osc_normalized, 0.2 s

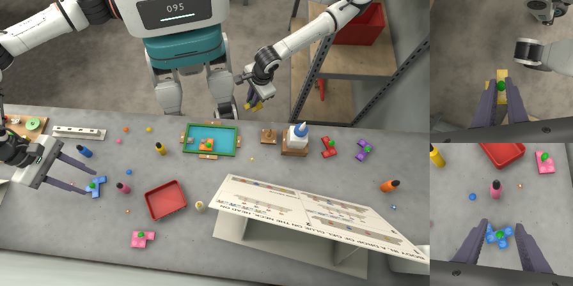R 530 -353 882, 21 38 -90, 88 -47 0, 50. L 280 209 726, -9 -10 -99, -94 -31 11, 15. Base. Camera 806 25 1601, -40 1 -92, 18 98 -6

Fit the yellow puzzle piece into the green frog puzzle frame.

[-0.007, -0.042, -0.033, 0.010, 0.004, 0.045, 0.22, 0.042, -0.098, 0.288, -0.126, 0.102, -0.147, 1.00, 0.000, 0.000, 0.000]
